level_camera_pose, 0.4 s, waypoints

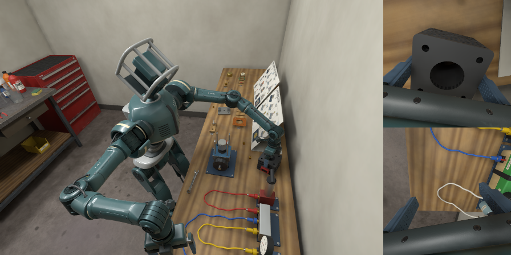R -115 683 226, 10 99 -7, 99 -9 10, 110. L 379 924 780, 0 100 0, 64 0 77, 104. Base. Camera 992, -6 63 77, 100 9 0
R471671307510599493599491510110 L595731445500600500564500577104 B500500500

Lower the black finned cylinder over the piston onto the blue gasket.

L593723444500600500567500574094
